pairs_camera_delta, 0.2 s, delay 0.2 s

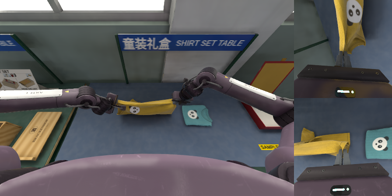R 188 30 657, -17 37 92, 98 10 14, 2. L -208 25 654, 0 -5 100, -31 95 5, 3. Base. Head 0 54. Camera 741, 0 -58 -82

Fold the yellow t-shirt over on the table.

R: position x=+0 y=+57 z=+8 rotation rx=-3.3 ry=-0.3 rz=-0.7 grip=-2 | L: position x=+0 y=+56 z=+7 rotation rx=+0.9 ry=+0.1 rz=+0.2 grip=+2
